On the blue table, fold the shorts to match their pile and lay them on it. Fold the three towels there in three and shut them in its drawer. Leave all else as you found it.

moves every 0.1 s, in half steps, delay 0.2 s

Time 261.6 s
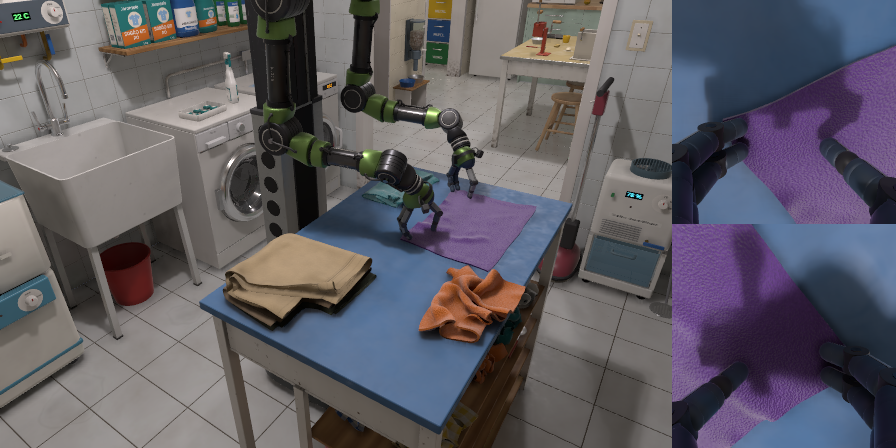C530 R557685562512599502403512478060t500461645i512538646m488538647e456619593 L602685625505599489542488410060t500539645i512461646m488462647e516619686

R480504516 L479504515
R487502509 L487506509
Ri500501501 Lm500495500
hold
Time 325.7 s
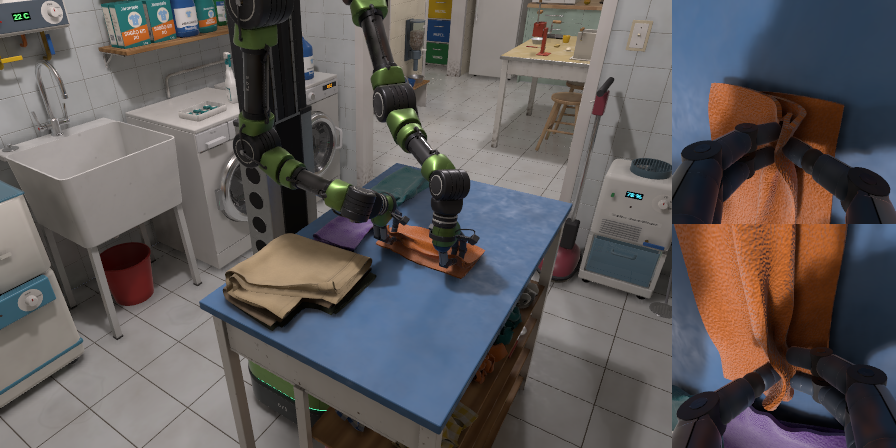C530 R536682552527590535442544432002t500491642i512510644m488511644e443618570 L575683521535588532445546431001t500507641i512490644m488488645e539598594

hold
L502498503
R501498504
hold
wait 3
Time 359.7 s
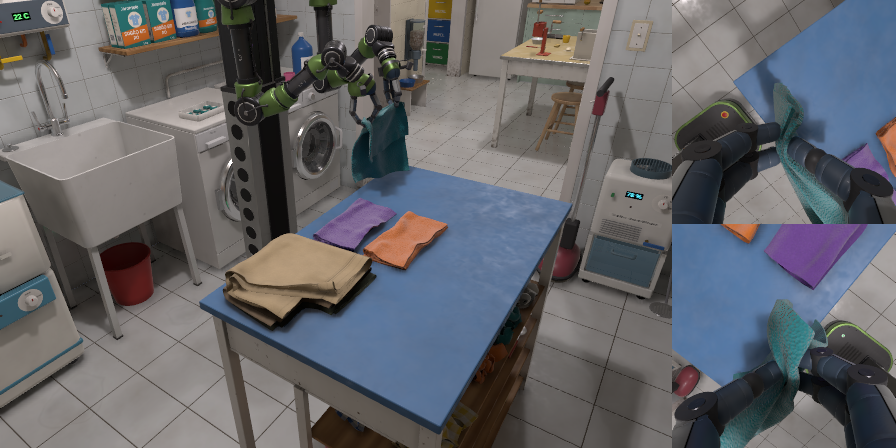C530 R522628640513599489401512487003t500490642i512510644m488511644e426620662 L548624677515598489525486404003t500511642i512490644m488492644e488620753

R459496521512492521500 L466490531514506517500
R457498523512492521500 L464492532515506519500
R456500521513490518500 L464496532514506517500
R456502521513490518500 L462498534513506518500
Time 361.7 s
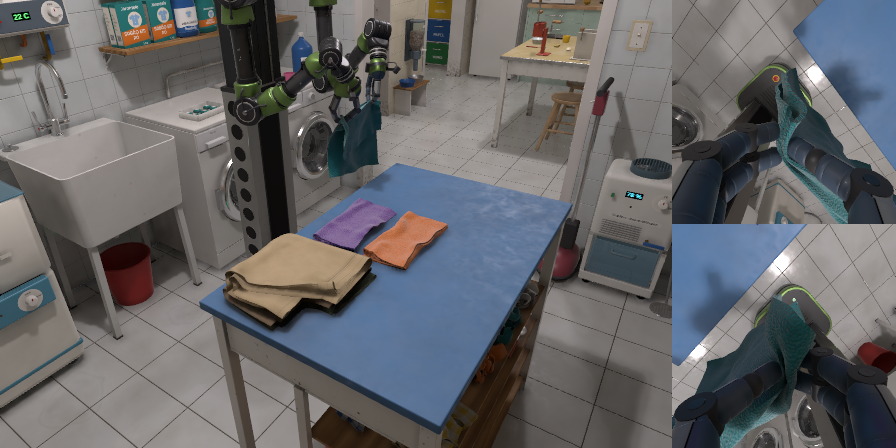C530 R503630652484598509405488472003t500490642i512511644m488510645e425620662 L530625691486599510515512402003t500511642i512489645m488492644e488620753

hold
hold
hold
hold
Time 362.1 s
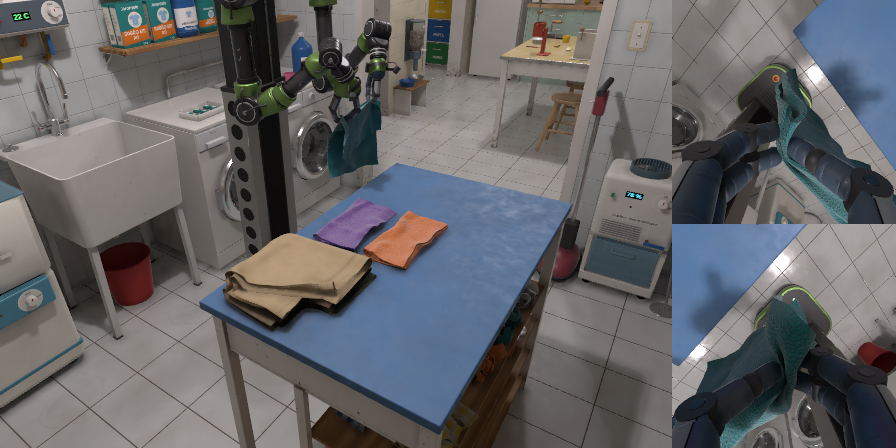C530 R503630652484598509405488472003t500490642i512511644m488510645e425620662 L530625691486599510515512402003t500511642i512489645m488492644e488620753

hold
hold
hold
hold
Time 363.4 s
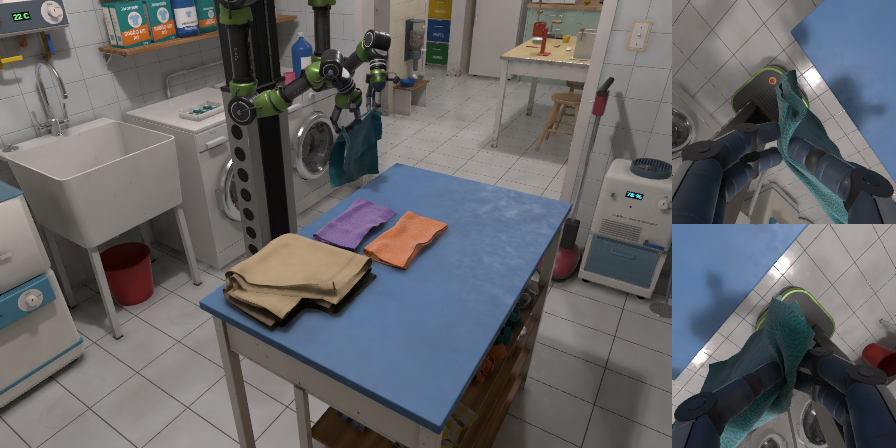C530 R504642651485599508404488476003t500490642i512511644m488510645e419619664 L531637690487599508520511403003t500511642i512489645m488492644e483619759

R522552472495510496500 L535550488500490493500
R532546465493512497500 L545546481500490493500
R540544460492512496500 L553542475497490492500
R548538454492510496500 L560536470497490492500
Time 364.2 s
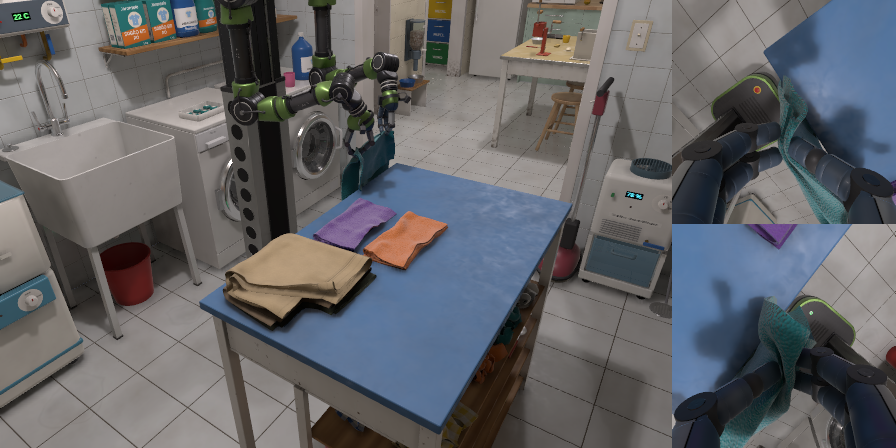C530 R517657642490599505401491487003t500490642i512510644m488510645e425620662 L544652681492600505530507405003t500511643i512490645m488492644e487620754

R552514452495510496500 L563510468500492493500
R553510453495510496500t500524486 L565506467500492493500
R554510452493508497500 L565506467498492494500
R556508451493508497500 L566504466498492494500
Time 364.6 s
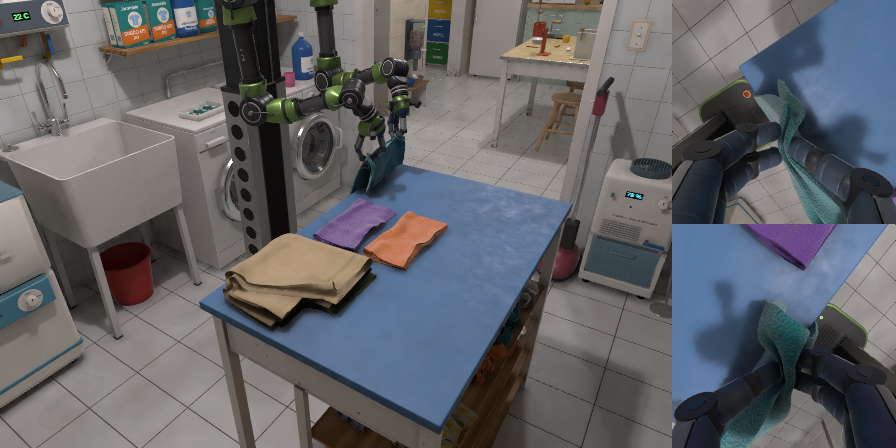C530 R525660636492600504401493492003t500490642i512510644m488510645e431620660 L553655675493600504534506406003t500511643i512490645m488492644e492620749

R555508449495508496500 L565504464498492494500
R553506451495508496500 L565502464498494494500
R554504452495508496500 L565500464498494494500
R554504452495506496500 L566500466498496494500
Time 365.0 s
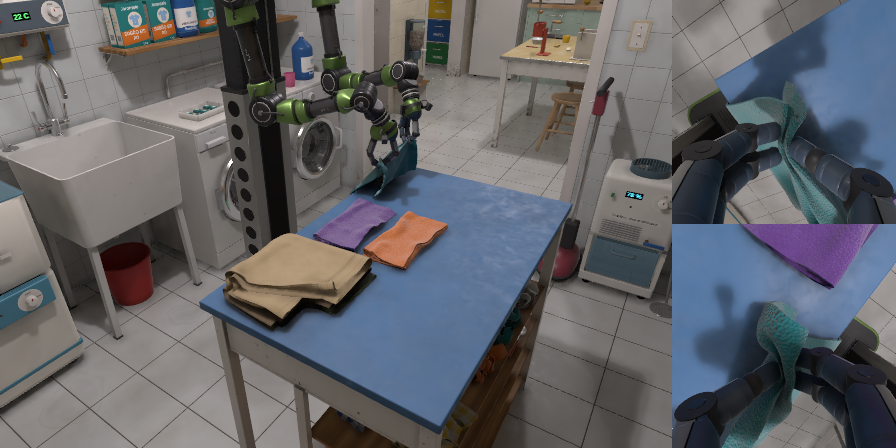C530 R536661629494600502400494497003t500490642i512510644m488511645e442618656 L564656667496600503538504408003t500511643i512490645m488492644e500618741

R554504452495506496500 L566500466498496494500
R554504452496506498500 L565500467498496494500
R554502452496506498500 L564498465
R550502456i500481491 L560498468499496496500
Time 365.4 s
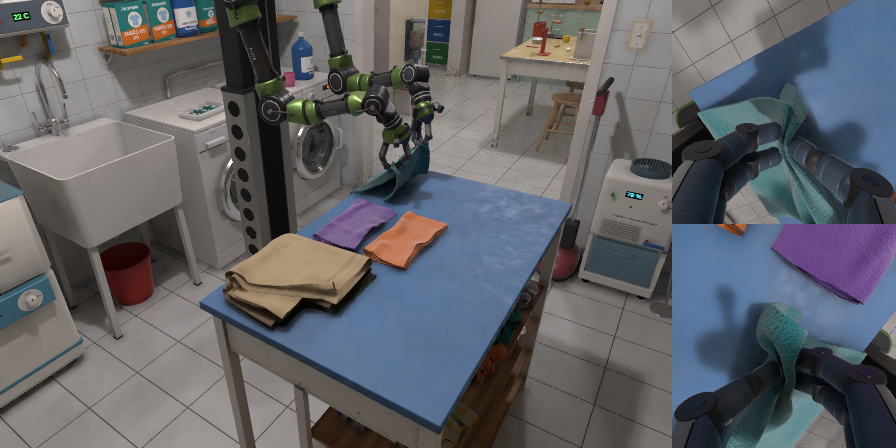C530 R545662623496600501400496501003t500490642i512510644m488511645e449616653 L572657661498600501540502408003t500511643i512490645m488492644e505617736

R545500459496504498500 L554496472499496496500
R533500467 L545496481
R525500473498504497500 L532496487
R512500482 L521496495
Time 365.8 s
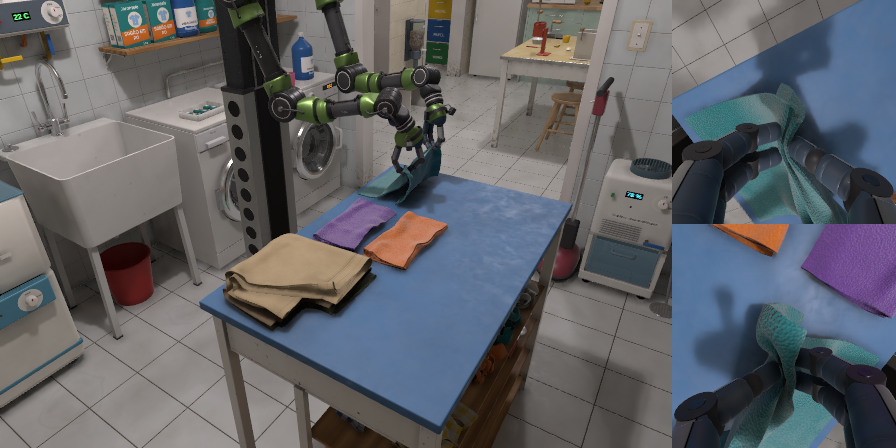C530 R555662616497600500400497503003t500490642i512510644m488511645e459612648 L582657654499600501542501409003t500511643i512490645m488492644e514613729

hold
R497500492497500500500m500480490 L508496504
hold
hold
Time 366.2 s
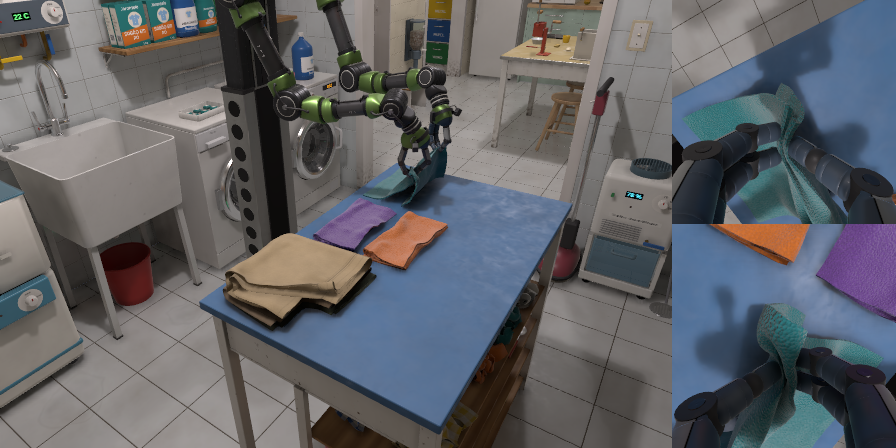C530 R558662614498600500400498505003t500490642i512510644m488511645e461612647 L585657653500600500542501409003t500511643i512490645m488492644e515612727

hold
L505496507
hold
R489500495 L501498509498500497500
R486502498498500497500 L495500513497500495500
R478506503495502493500 L487506519497498492500
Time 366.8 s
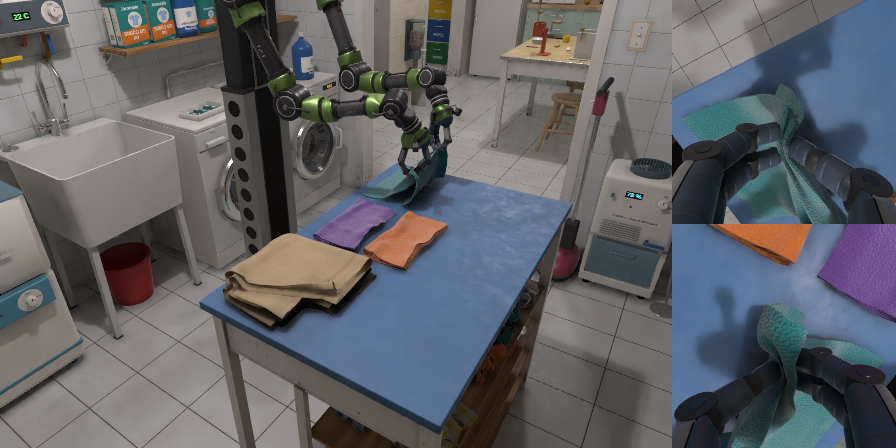C530 R558662614498600499400498504003t500490642i512510644m488511645e461612648 L586657652500600500542500409003t500511643i512490645m488492644e515612727

R472508509491502491500 L480510527495498489500
R466512514490502490500 L473516531494498487500
R461514518488502486500 L468518535491500484500
R457516518490502485500 L465522537490500482500
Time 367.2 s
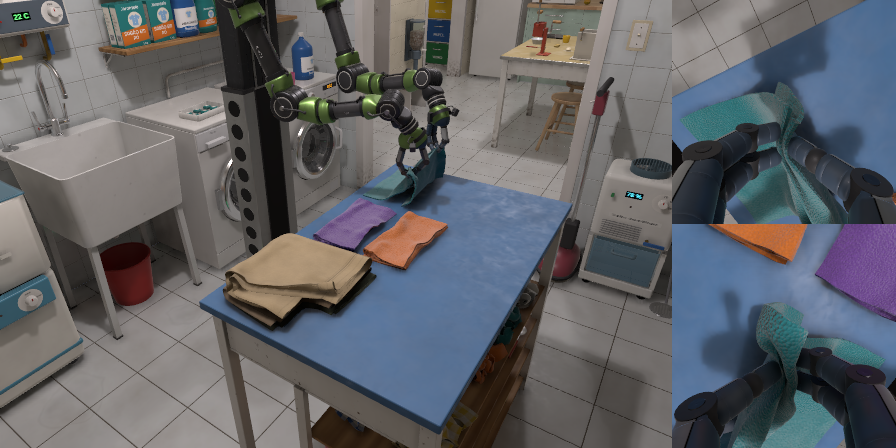C530 R556663615501600498400501505003t500490642i512510644m488510645e458613649 L584658654503600498543497410003t500511643i512490645m488492644e512614730

R455518519489502484500 L463524538490500482500
R453520520489502484500 L463526538490500482500
R452522522486500483500 L463526538490500482500
R452522522486500483500t500525486 L463528538489500481500
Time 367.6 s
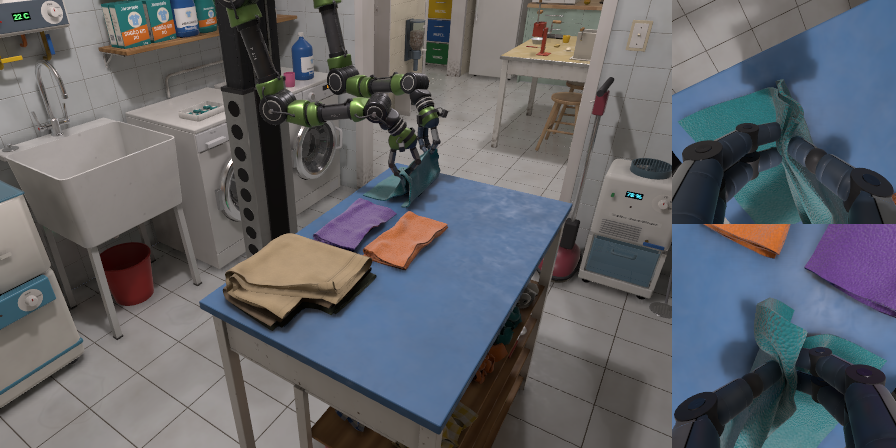C530 R551665619509599492401510505003t500490642i512510644m488510644e447617654 L578662658511599492542489410003t500511643i512490644m488492643e502618739

R452524522486500483500 L463530538487500482500
R454526522489500484500 L465532537489500481500
R458528520489500484500 L468534535490500482500
R460530516490500485500 L470536531491500484500m500516492
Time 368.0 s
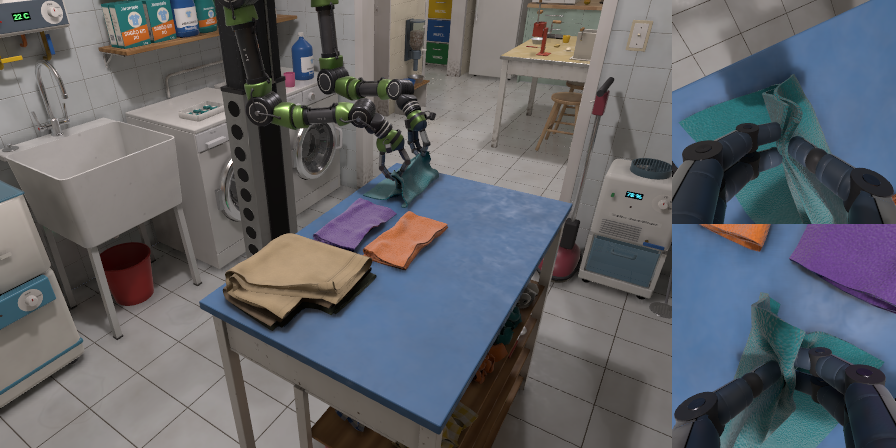C530 R544669623519597486402519505003t500490642i512509644m488510644e434619659 L571666663520597486540479411003t500511643i512490644m488493643e492620748

R463532514488500486500 L472538529491498484500
R465534512489500488500 L475542527492498486500
R466536511489500488500t500526485 L476546529492500486500
R468538510492500489500 L480546527494500487500
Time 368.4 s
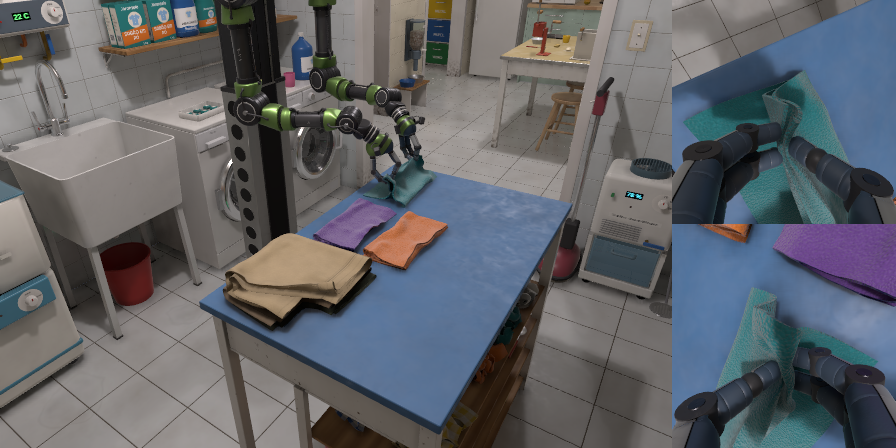C530 R539674627527594481404528503003t500489642i512509644m488510644e424620662 L566672667528594480538470412003t500512643i512490644m488493643e485620757

R471536508492500489500 L483544524494500487500
R476530504493500490500 L487538519495500489500
R481524501 L491530516496500491500
R484516499495500496500 L495520513
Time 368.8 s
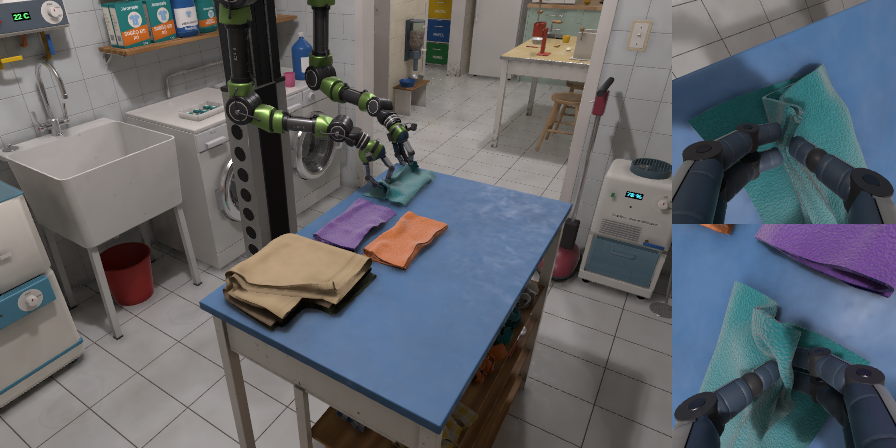C530 R535679629533591477406535502003t500489643i512509644m488509644e417619664 L562679670534591476536464414003t500512643i512491644m488493643e480619762

hold
R492504496
hold
hold
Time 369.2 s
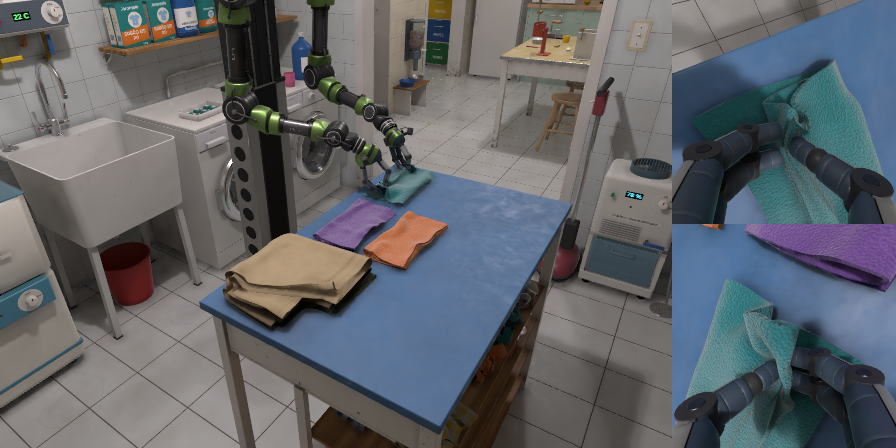C530 R533682630536590475407538501003t500489643i512509644m488509644e415619664 L560683671537589474535461415003t500512643i512491644m488494643e479619764

hold
hold
R493500497500498503500t500526485m500482491 Li500519491
R493500497501498504500t500525486i500483492m500483492 L501500509503500500500t500474486i500518492m500514494
R494500499500496507500t500522488i500485493m500485493 L501500509504500502500t500477488i500516493m500511495
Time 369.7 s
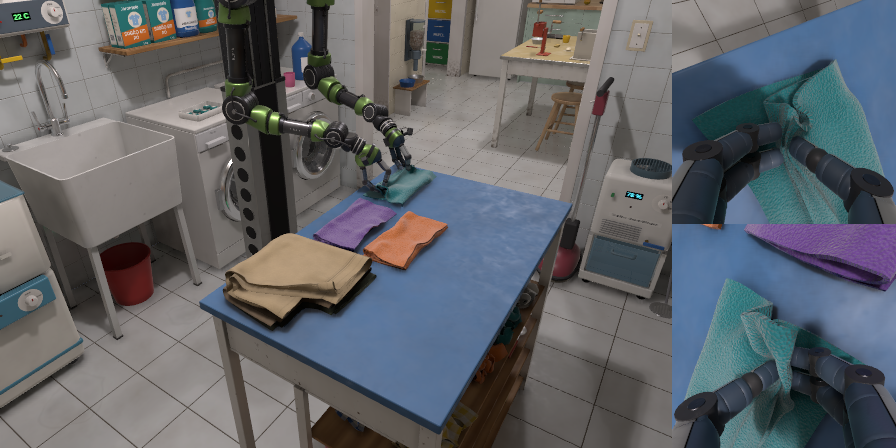C530 R533683630536590475407538501003t500489643i512509644m488509644e415619664 L560683671537589474535461415003t500512643i512491644m488494643e479619764

R494500499500496507500t500518492i500489495m500489495 L500500510505500504500t500482491i500511495m500507497
R493500500500496507500t500516493i500491496m500491496 L500500510506498505500t500484493i500510496m500506498
R490500500500496507500t500511496i500494498m500494498 L497500510506498505500t500488495i500506497m500502499
R490498500501496509500t500501500i500503500m500503501 L495500511506500505500t500499500i500497501m500494502
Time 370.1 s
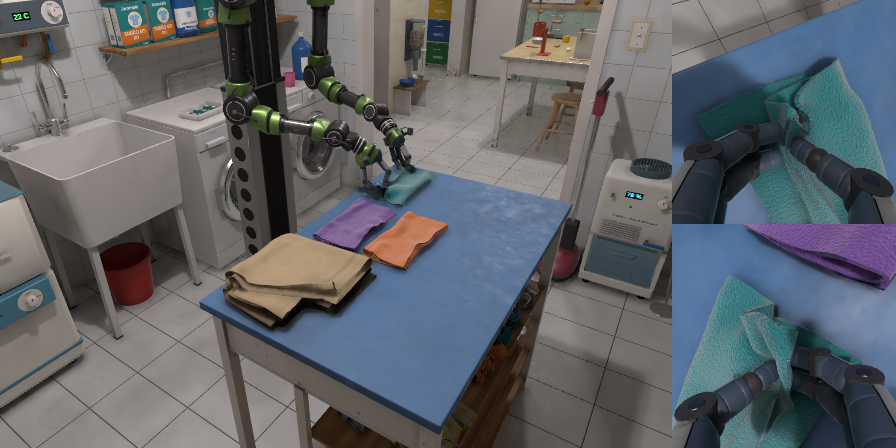C530 R533683631534591476406535499004t500488643i512509645m488509644e416619664 L560683671535590475535463414003t500512644i512490645m488493643e479619763

R488500501505496511500t500493502i500508502m500509502 L494500512507500507500t500506501i500492501m500489503
R488498501508498514500t500493502i500509502m500509502 L492500513510500510500t500507501i500492501m500489503
R489500505510500515500t500490501i500510501m500511501 L491500511510500515500t500509501i500491501m500489502
R486500508511500516500t500494500i500505500m500505500 L488500511511500516500t500506501i500495501m500494501
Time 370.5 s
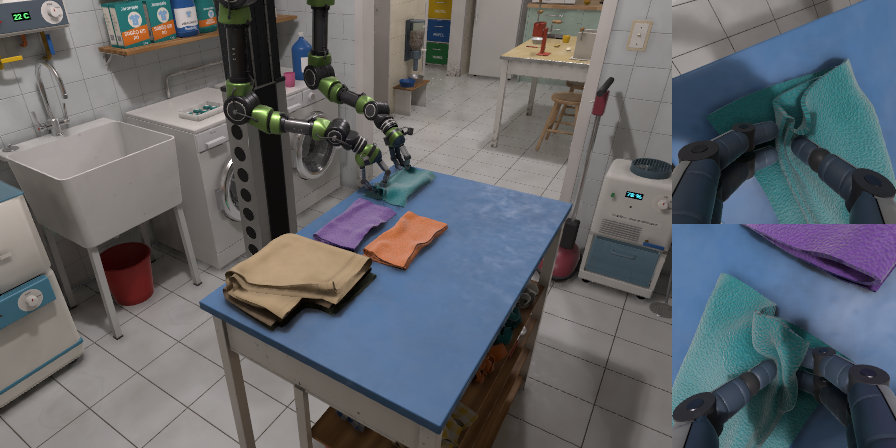C530 R531683631529593479404529498016t500483645i512516646m488516646e416619664 L559683673531593479537468413016t500517645i512484646m488484646e479619763

R482502510511500516500t500495500i500505500m500505500 L486502512513500518500t500504500i500495500m500495500
R481500511513500518500 L485500513513500518500t500502500
R478498513510500518500 L480500517511500516500i500498500
R471498515510500518500 L477498519510500515500
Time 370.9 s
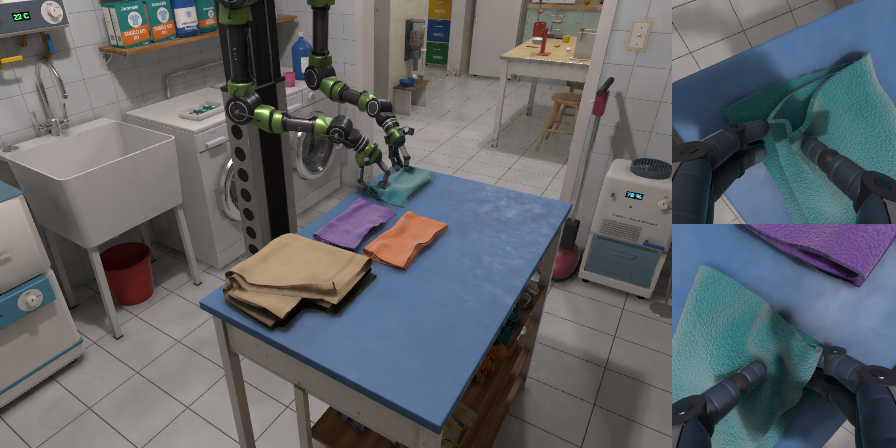C530 R529684632520597485402520499030t500476645i512523647m488523647e418619664 L557684675522597486540478411029t500524645i512477646m488477647e480619761

R467498518510500515500 L472500522510500515500
R463500521510500515500 L470500523510500515500
R468500520509500513500 L473500521510500515500
R474498516509500513500 L478498518509500513500
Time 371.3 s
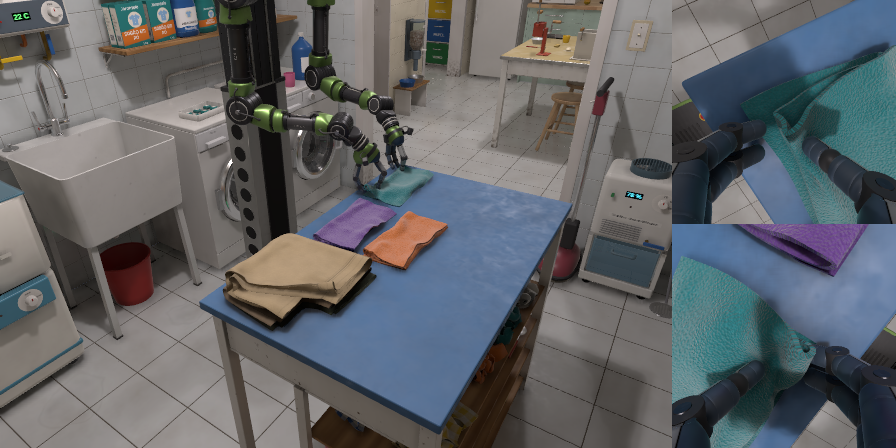C530 R525684635512599490401512500031t500475646i512524647m488524647e418619664 L553684678514599491541486410030t500524645i512477647m488477647e480619762

R482496510508500511500 L486496512508500511500
R492492506507500510500 L492494506507500510500
R497486502506498508500 L497486502506502508500
R498478501 L498478501505502507500
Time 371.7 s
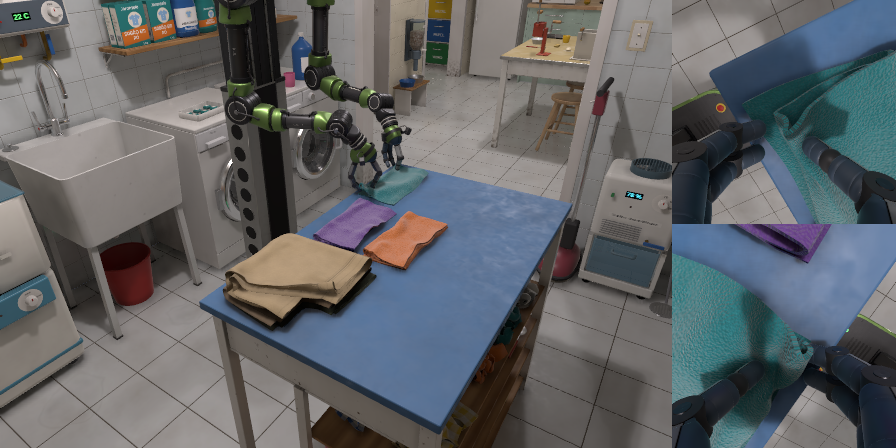C530 R520684637505600495400505501032t500475646i512524647m488524647e417619664 L550684680507600496542493410030t500524645i512477647m488477647e480619762

R500470500503496505500 L498468501503504505500
R498462501502496506500 L498462501503504505500
R501460502502498506500 L498460501
R501460502503498505500 L500462500503502505500
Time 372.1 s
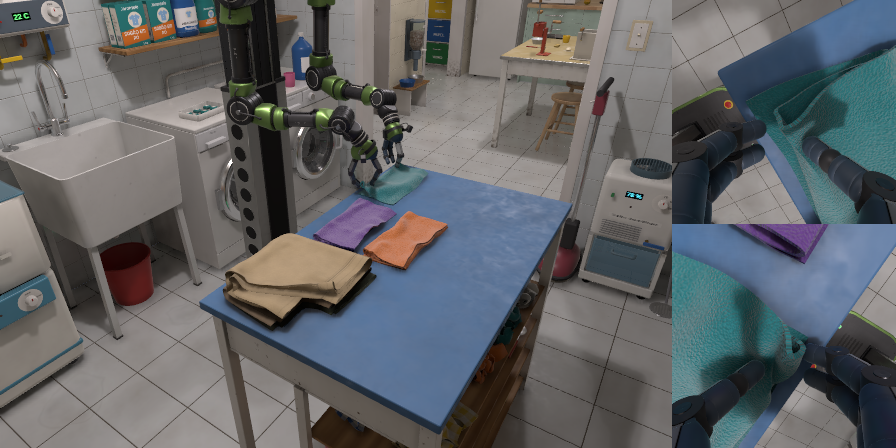C530 R520680637501600497400501499032t500475646i512524647m488524647e419619664 L550680680503600498541497409030t500524645i512477647m488477647e481619760

R500468500 L500468500
R500474500502498503500 L500474500
L498484501
hold
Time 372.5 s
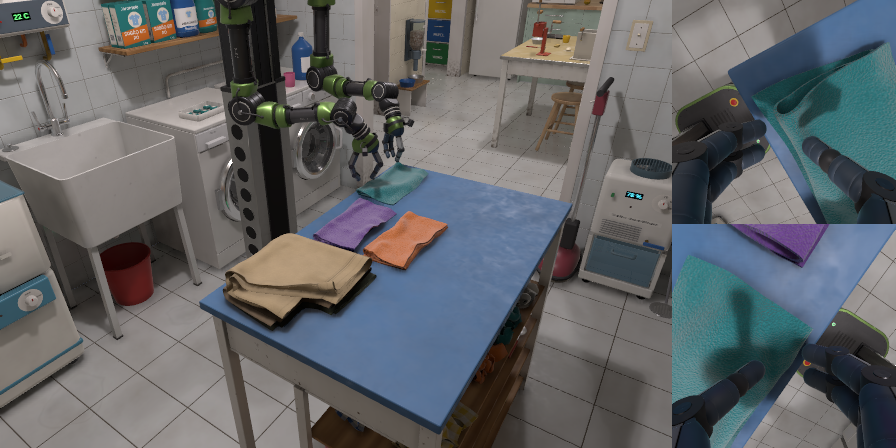C530 R520674637499600499400499498032t500475646i512524647m488524647e421620663 L550675680501600500540499408030t500524645i512477647m488477647e482619759

hold
R498498501
R498498501
hold
B496500500
B484501500
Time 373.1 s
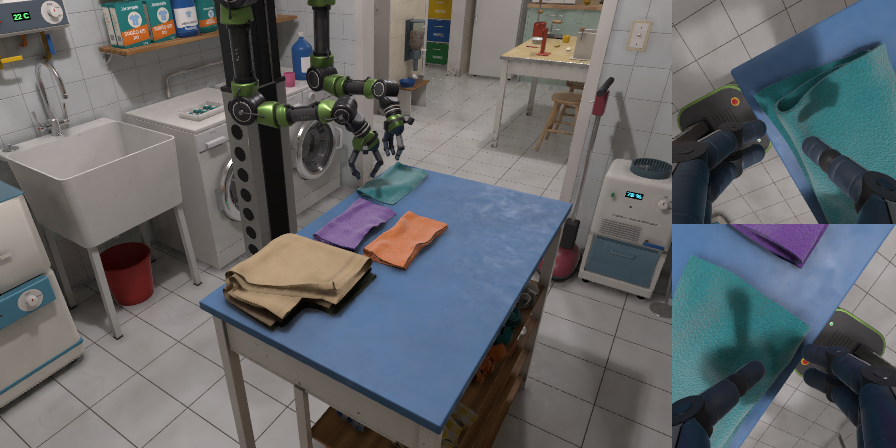C530 R521673637498600499400498498032t500475646i512524647m488524647e422620663 L550673681501600500540500408030t500524645i512477647m488477647e482619759

B467503500
B454504500
B450504501
B455504501
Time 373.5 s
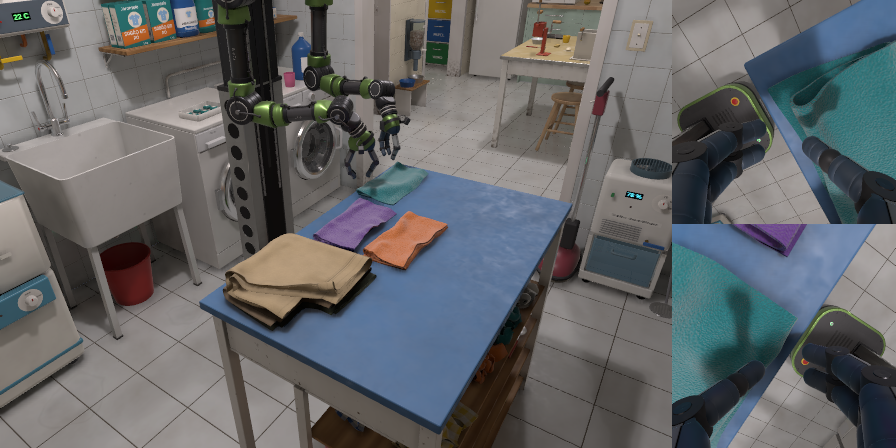C530 R513673644497600499400497498032t500475646i512524647m488524647e412620671 L542674687500600500540500408030t500524645i512477647m488477647e473619767

B467503500
B484502500
hold
hold
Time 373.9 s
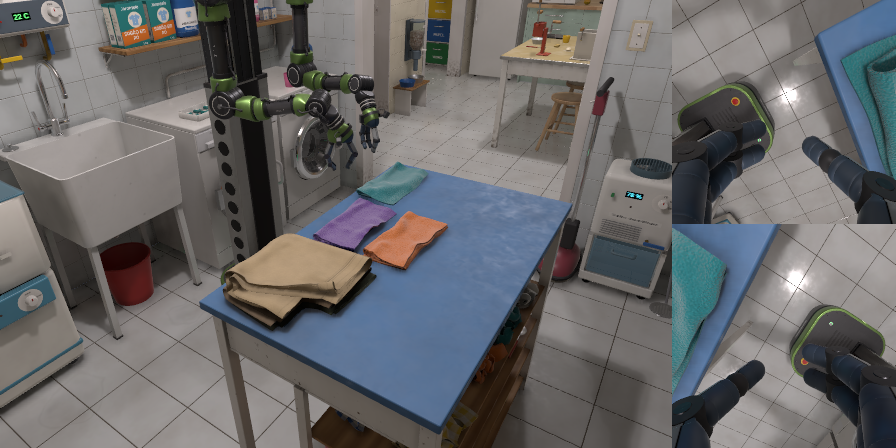C530 R499672656498600498400498497032t500475646i512524647m488524647e402620679 L528672699501600499540499408030t500524645i512477647m488477647e463619775

L504502495
hold
hold
hold
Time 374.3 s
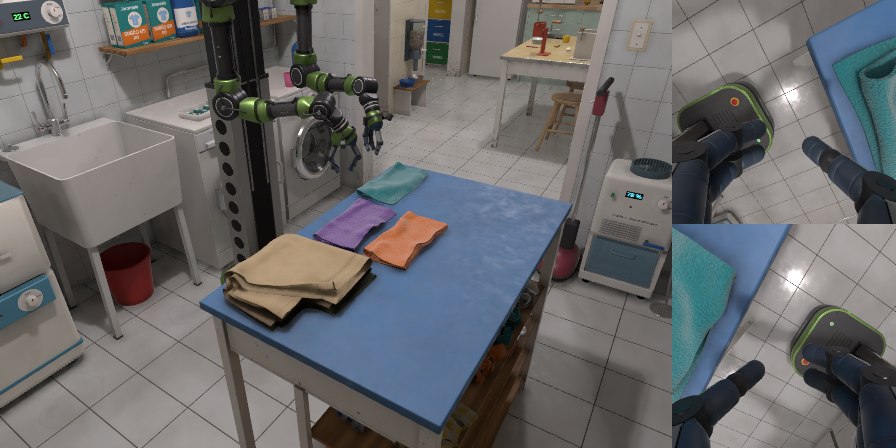C530 R502674653497600499400497497032t500475646i512524647m488524647e403620679 L531674696500600500540500408030t500524645i512477647m488477647e463619775

hold
hold
hold
hold
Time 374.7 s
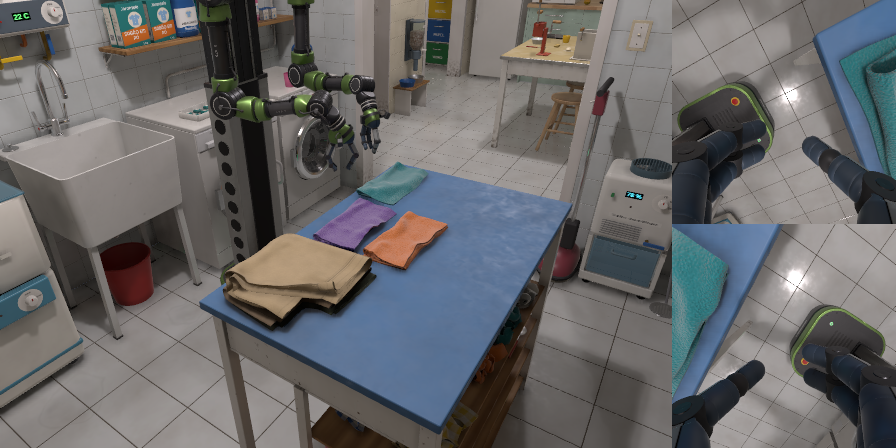C530 R501673654498600499400498497032t500475646i512524647m488524647e402620679 L530673697501600500540500408030t500524645i512477647m488477647e463619775

hold
hold
R489500491496496501500 L500494500t500501500i500499500m500499500
R480502475490492502500 L505492497t500502500i500498500m500498500
